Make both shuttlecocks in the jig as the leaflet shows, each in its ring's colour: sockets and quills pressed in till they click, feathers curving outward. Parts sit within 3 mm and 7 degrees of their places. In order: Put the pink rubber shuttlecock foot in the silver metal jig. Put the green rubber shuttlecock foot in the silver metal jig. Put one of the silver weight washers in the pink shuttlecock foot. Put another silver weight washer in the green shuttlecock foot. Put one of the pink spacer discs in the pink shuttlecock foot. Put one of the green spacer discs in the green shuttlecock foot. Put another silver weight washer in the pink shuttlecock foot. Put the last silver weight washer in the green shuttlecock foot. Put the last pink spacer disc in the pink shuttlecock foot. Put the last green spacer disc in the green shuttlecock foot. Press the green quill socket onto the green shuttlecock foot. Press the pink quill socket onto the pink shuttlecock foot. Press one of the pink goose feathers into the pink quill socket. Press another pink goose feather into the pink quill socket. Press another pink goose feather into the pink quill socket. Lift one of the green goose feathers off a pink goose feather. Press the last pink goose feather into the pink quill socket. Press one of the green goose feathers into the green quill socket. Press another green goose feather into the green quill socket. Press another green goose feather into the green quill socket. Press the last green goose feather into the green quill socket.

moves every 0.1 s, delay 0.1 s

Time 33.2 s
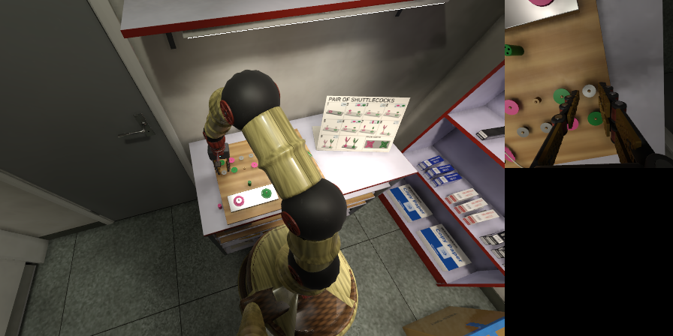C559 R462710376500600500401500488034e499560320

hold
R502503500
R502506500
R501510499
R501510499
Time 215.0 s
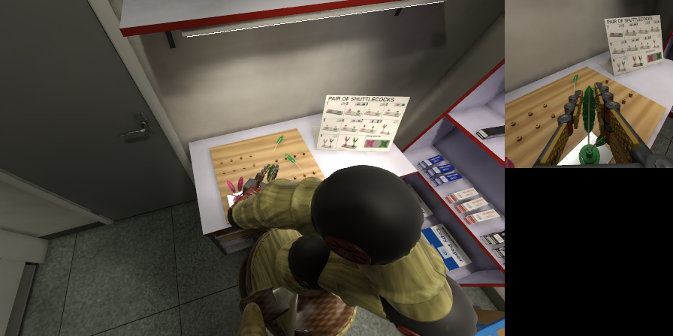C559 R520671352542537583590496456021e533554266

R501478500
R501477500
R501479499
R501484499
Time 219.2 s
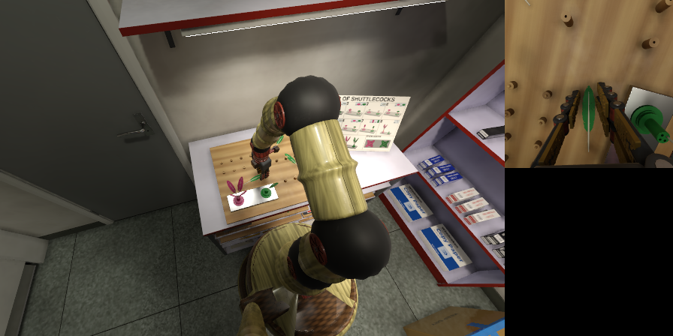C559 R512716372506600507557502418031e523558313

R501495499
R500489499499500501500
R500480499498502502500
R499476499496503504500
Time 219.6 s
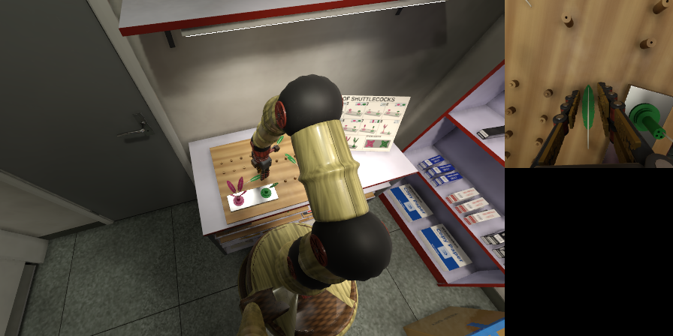C559 R512712372505600505556502417031e524556312

R499486499496503504500
R499500499496503503500
R500510498497502502500
R500509500
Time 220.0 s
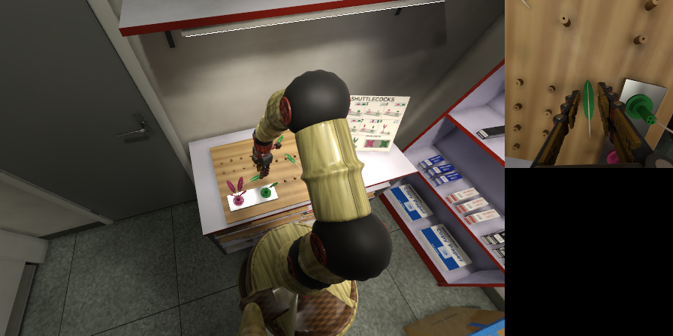C559 R511710372500600500553500415031e525555313

R501506499
R501501498
hold
hold
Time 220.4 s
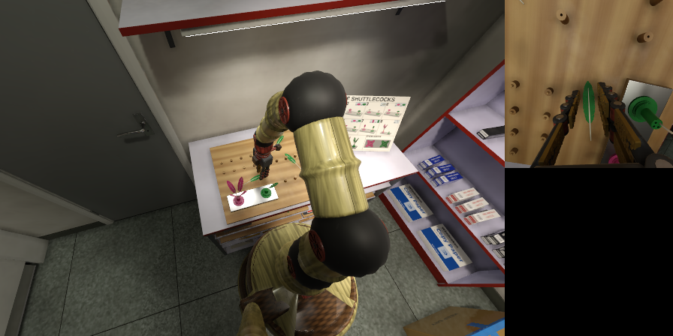C559 R511712371500600500552500415031e525556314

R501502500
R502505501
R502507501
R502507501
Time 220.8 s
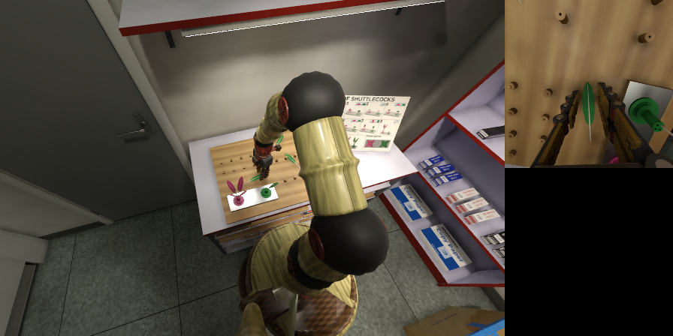C559 R511714372500600500553500415031e525558315

R501506500
R501503499
R500500499
R500500499500500500490
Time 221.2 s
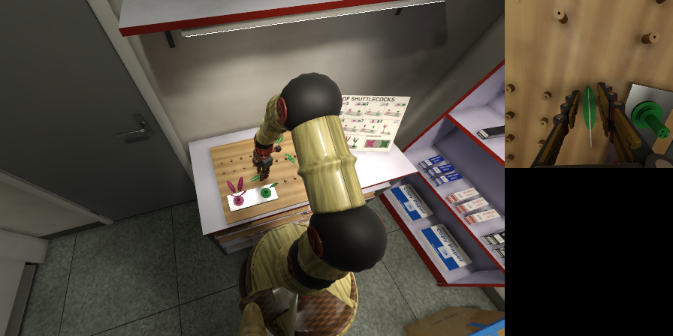C559 R511716372500600500552500415031e525559317

R500500499500500500490
R500500499500500500490
hold
R501500499500500500490
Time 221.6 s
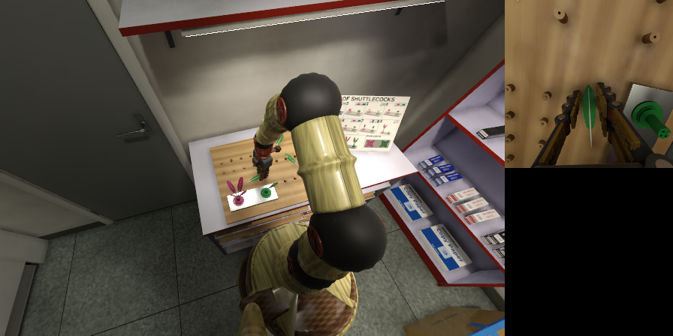C559 R511716372500600500553500415023e525559317

hold
hold
R501500499500500500493
R501500499500500500504
hold
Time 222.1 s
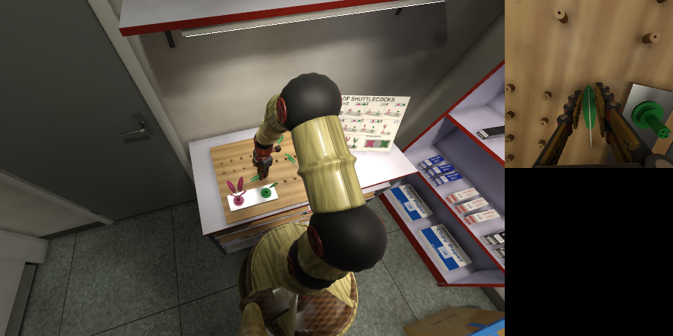C559 R511716372500600500553500415022e525559317

hold
hold
R501498499
R501496499500500500504
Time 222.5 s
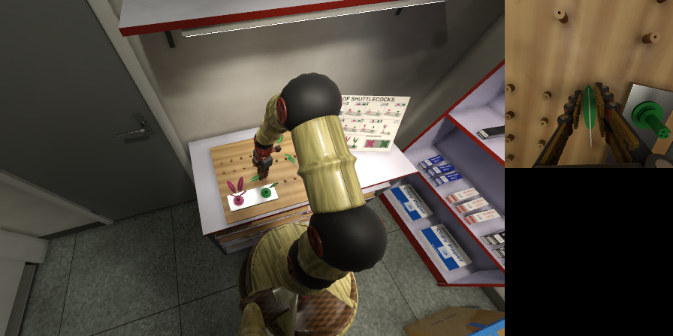C559 R511716372500600500553500415022e525559317

R501491499
R501485499
R501483499
R501485500
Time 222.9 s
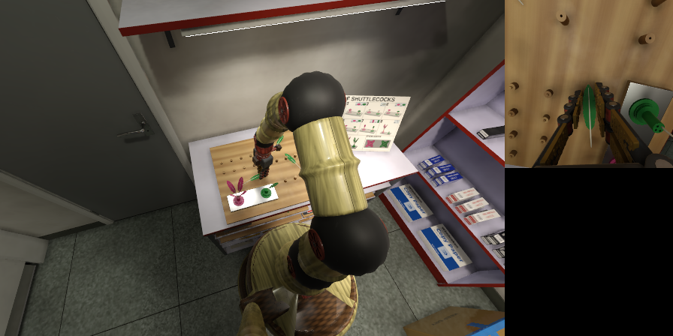C559 R511712372500600500553500415022e526556314

R500490499
R500495499
hold
R501498500
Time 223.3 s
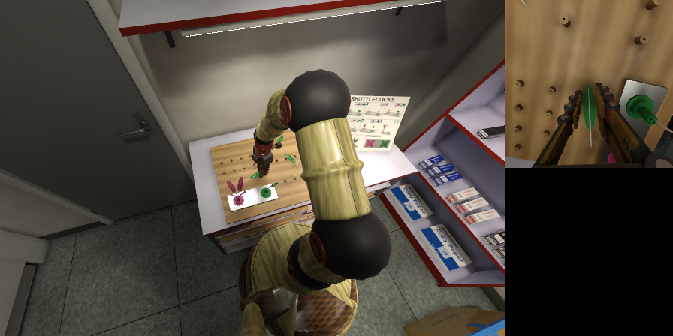C559 R511709372500600500553500415022e526555312

hold
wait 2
R501493498500499499500
R502485497498499496500
R504471491495496488500
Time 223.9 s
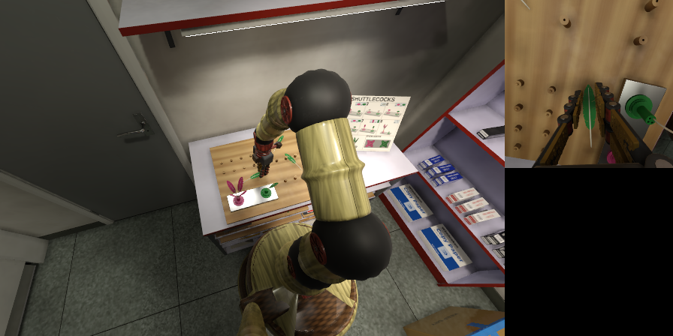C559 R512707371502600499553498415022e526554311

R506461485493492477500
R508455479496489467500
R510454477502487461500
R511455478512485461500
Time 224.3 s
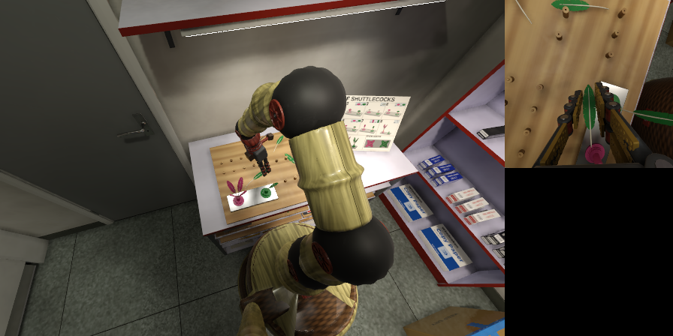C559 R515691364541591498558472424022e518549303

R510457481519483465500
R508462484524482474500
R507466486526481482500
R507467486529479489500
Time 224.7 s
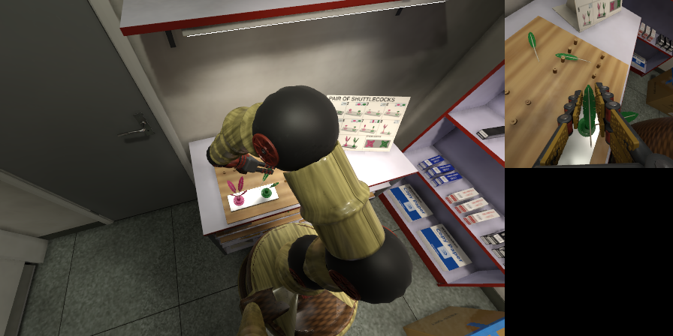C559 R518675358567564537565472430022e515546287

R507468486531476493500
R505473487529476498500
R503481488525477501500
R502495492518483503500
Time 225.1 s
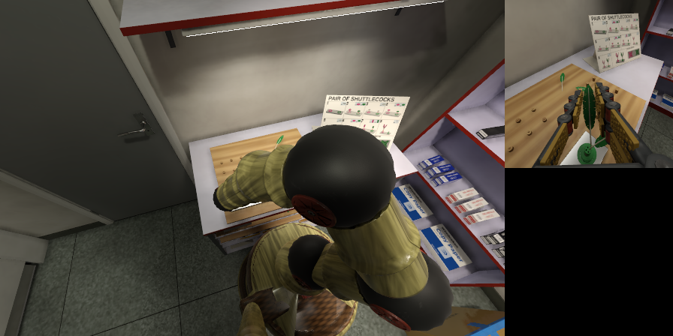C559 R519664353551538577585494447022e525546272

R502508496511489502500
R501517499505495501500
R501519499
R501515499
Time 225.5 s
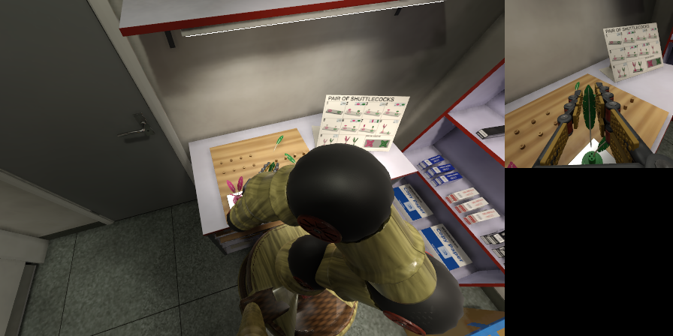C559 R519670352542531585590500456022e522552272

R501509498
R502504498
hold
hold
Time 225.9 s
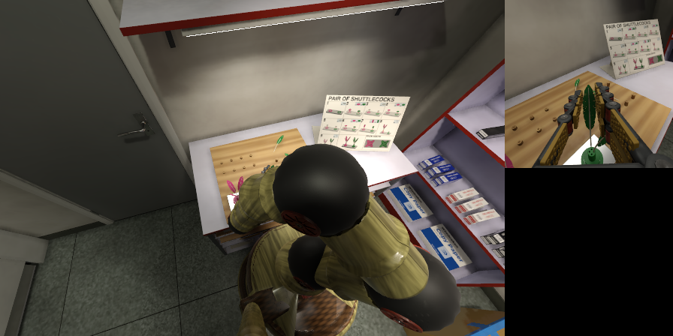C559 R519673352542531585590500456022e520553274

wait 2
R501500499
R501502499
R501502499
R501502500500499500500
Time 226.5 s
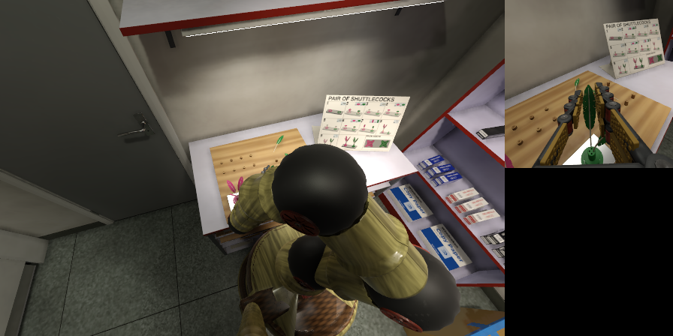C559 R519674352542531585590500456022e519554274

R502503499
R502503499
R502502499
R501501500
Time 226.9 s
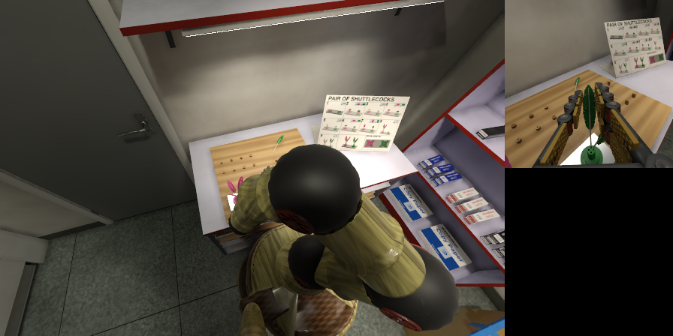C559 R519675352541531586590500457022e518555275

R501501500
R501501499
R502502499
R502502499
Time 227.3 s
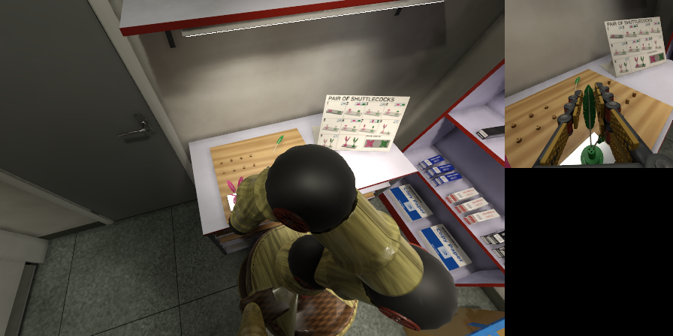C559 R519676352541531586590500457022e517556275

R501502500
R501503500
R501503500
R501503499
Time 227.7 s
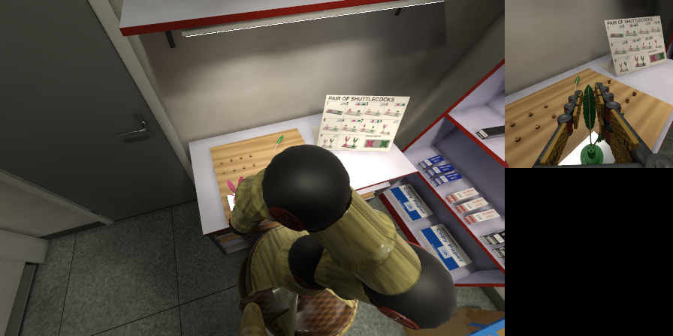C559 R519678352541531586590500457022e516557276

R501503499
R502503499
R502503500
R502503500
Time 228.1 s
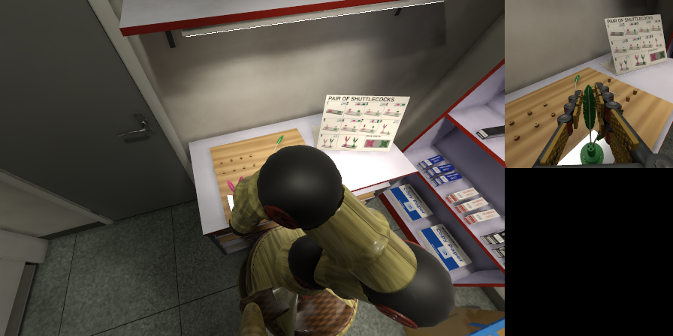C559 R519680352541531586590500457022e515558277

R501504499
R501498499
hold
hold
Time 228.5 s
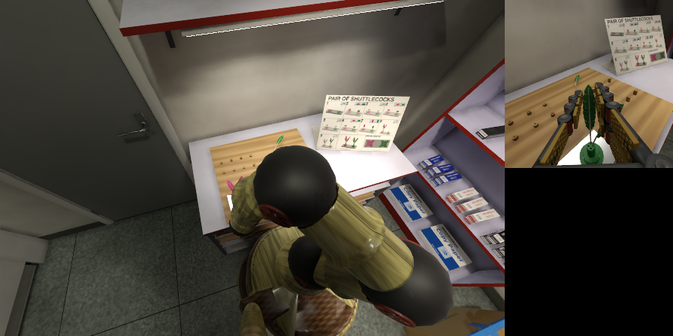C559 R519680352541531586590500457022e515558277

R502499499
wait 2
R501499499
R501500499500500500510
R501500499500500500507
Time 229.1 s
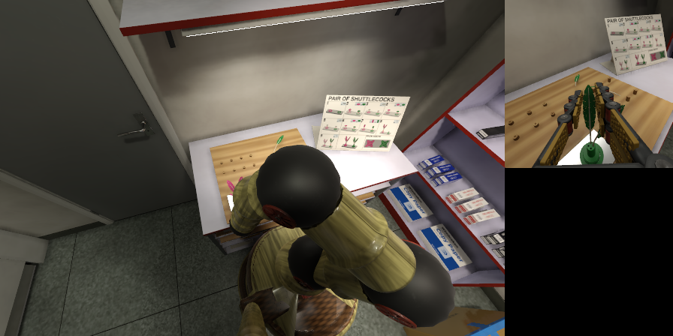C559 R519680352541531586590500457022e514558277

hold
hold
hold
hold
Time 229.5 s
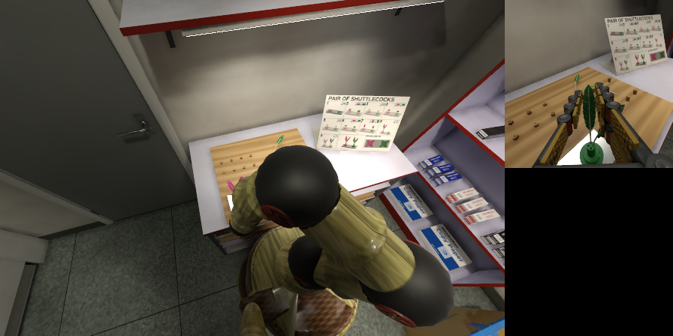C559 R519680352541531586590500457028e514558277

hold
R502494499
R502487499
R501476500
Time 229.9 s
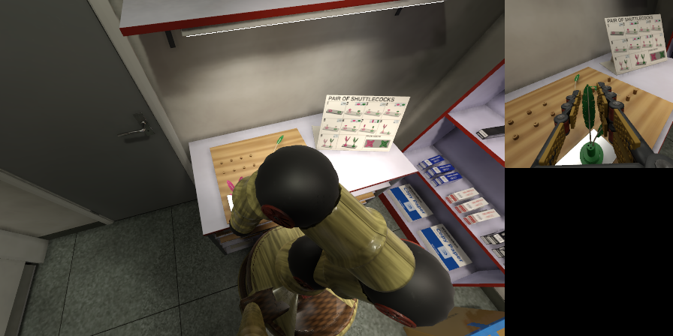C559 R519679352541531586590500457029e516557276

R501469501499501500503
R503469505497503499500
R506476513493507497500
R510492527486513493500
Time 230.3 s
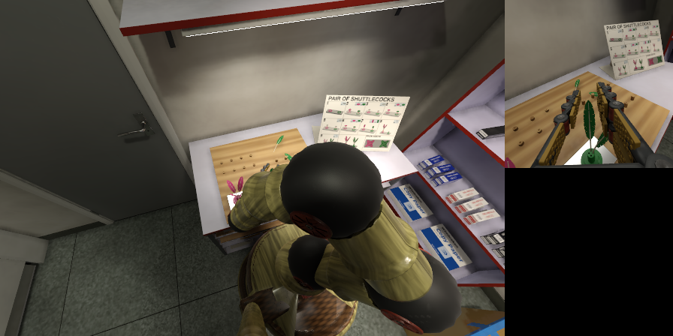C559 R520668353544533584589498455030e524548272

R513508540479519491500
R516520549472521492500e472506556
R517524554468520496500
R519524553468517501500
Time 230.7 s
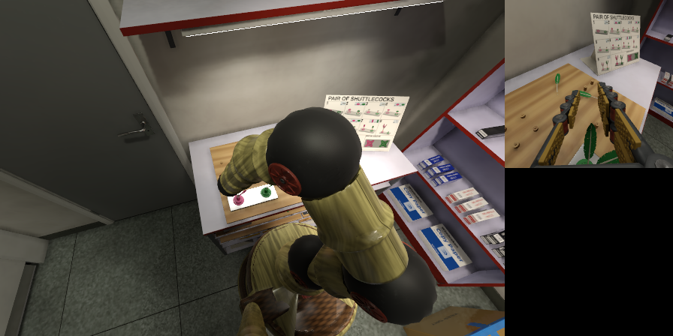C559 R525672370566550556574471439032e515549292

R518523549471514506500
R516522545475510510500
R514520543478507513500
R515521546480505518500
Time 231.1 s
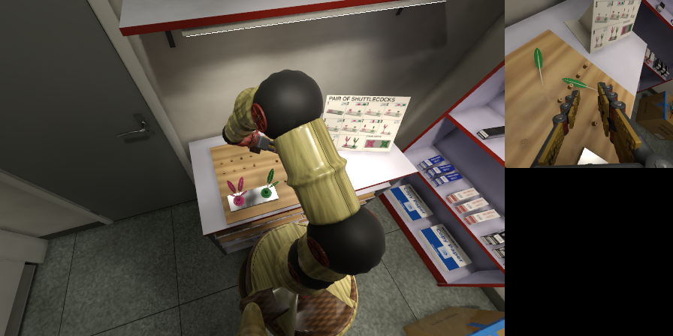C559 R532682389567572517566452441032e515555316

R516523552482504522500
R517525556486501525500
R516526557490499527500
R516525556496497528500
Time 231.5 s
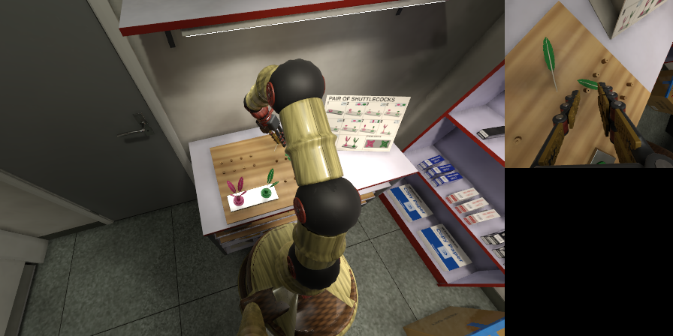C559 R537692410542590494577461449032e526564336

R516525555501496527500
R514525547506496523500
R510525538507496518500
R506523524506497512500
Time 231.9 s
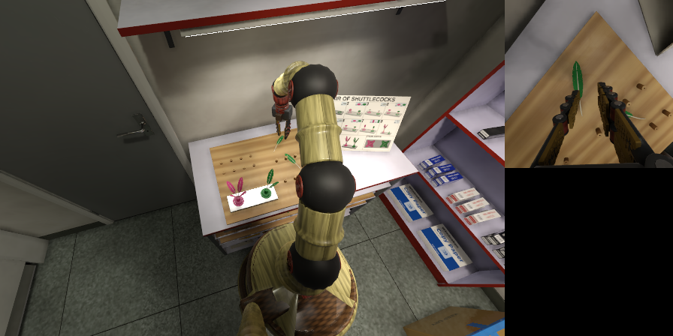C559 R543703431509599496588490453032e538576348

R502520514505498507500
R500515505
R499509499
R499503498
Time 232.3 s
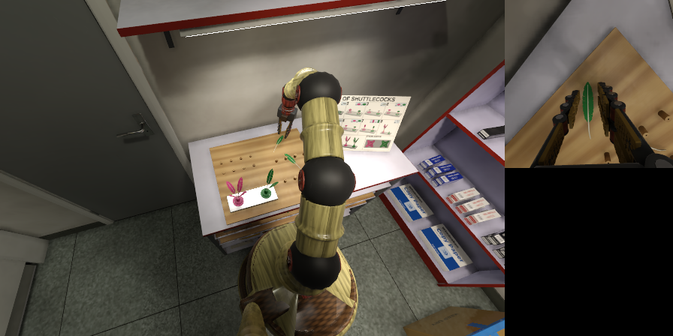C559 R544711437500600500589500455032e541581351

hold
hold
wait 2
R499498498
R498497498
